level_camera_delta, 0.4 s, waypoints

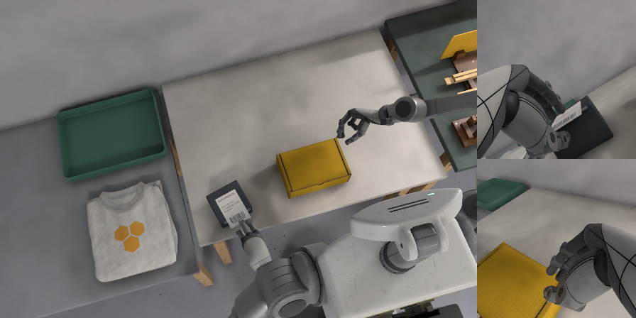R 267 1417 632, -45 76 -47, -58 15 80, 15, tips 16 35 134, 26 66 135, 7 66 135, -11 43 71. L -62 1469 339, -34 69 64, 33 73 -60, 26, tips 15 -29 134, 25 -71 135, 7 -72 135, -11 -44 72. Base. Camera 1561, -6 93 37, 100 6 0

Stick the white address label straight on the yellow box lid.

R500500500500500500499t500501500i500500500m500500500r500500500 L495499497500499500499t500500500i500499500m500500500r500500499 B500500500
